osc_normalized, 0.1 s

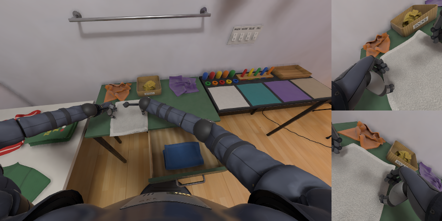R 605 158 847, 2 14 -99, 99 15 4, 43, tips 15 18 124, 21 75 126, 4 76 125, -12 76 122, -28 78 110. L 575 352 848, 7 -13 -99, -99 -15 -5, 42, tips 15 -18 124, 21 -76 125, 4 -75 125, -12 -76 122, -27 -77 109. Base. Head 0 52. Camera 126 0 1457, 62 0 -79, 0 -100 0

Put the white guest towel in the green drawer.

[0.004, 0.002, -0.019, 0.000, 0.000, 0.000, 0.11, 0.000, 0.000, 0.000, 0.000, 0.000, 0.000, 0.000, 0.000, 0.000, 0.000, 0.000, 0.000, 0.000, 0.000, 0.000, 0.003, 0.010, -0.019, -0.002, 0.004, -0.003, 0.12, 0.000, 0.000, 0.000, 0.000, 0.000, 0.000, 0.000, 0.000, 0.000, 0.000, 0.000, 0.000, 0.000, 0.000, 0.000, 0.000, 0.000, 0.000, 0.000, 0.000]
